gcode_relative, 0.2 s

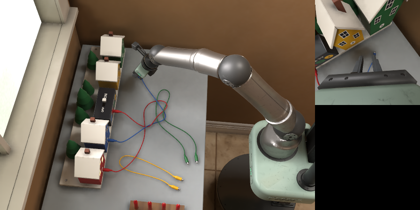R 637 -246 78, 44 -23 -87, -45 -89 0, 25. Camera 463 724 1441, 5 -51 -86, -100 -9 0

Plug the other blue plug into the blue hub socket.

G91 G1 X-3.2 Y-18.2 Z-20.4 A0.1 B0.1 C-2.0 S24.9
